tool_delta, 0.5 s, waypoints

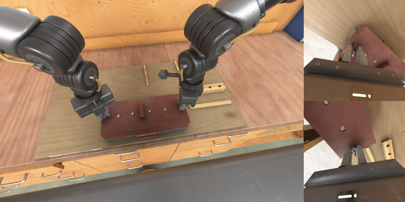R 114 442 275, 0 100 0, 11 0 99, 17. L -175 443 229, 0 100 0, 83 0 56, 17. Base. Head -9 57. Camera 563, 0 84 55, 100 0 0

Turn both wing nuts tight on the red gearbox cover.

R500500500500500627483 L499500500500500625483 B500500500
